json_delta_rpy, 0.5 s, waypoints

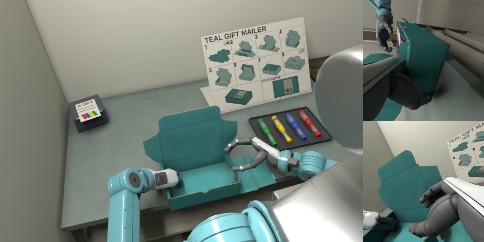R 452 60 942, 10 95 -31, 98 -3 21, 47, tips 15 16 124, 21 78 125, 4 78 125. L 499 266 868, 63 -3 -77, 5 100 0, 4, tips 12 -36 123, 20 -56 123, 4 -55 125. Base. Camera -122 323 1666, 73 -15 -67, -27 -96 -7

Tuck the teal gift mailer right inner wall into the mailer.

{"right": {"position": {"x": -12.8, "y": -31.7, "z": 5.5}, "rotation": {"roll": -21.1, "pitch": -2.8, "yaw": 2.2}, "grip": 0.50, "thumb": {"thumb_x": 0.2, "thumb_y": 0.1, "thumb_z": 0.0}, "index": {"index_x": 0.0, "index_y": -0.7, "index_z": 0.0}, "middle": {"middle_x": 0.0, "middle_y": -0.6, "middle_z": 0.0}}, "left": {"position": {"x": -0.3, "y": 1.0, "z": -11.5}, "rotation": {"roll": 0.5, "pitch": 1.8, "yaw": 0.0}, "grip": 0.00, "thumb": {"thumb_x": 4.6, "thumb_y": -15.1, "thumb_z": -5.0}, "index": {"index_x": 0.3, "index_y": 3.5, "index_z": -1.2}, "middle": {"middle_x": 0.1, "middle_y": 8.0, "middle_z": -2.8}}, "base": {"forward": 0.0, "left": -0.1, "turn_left": 0.0}}
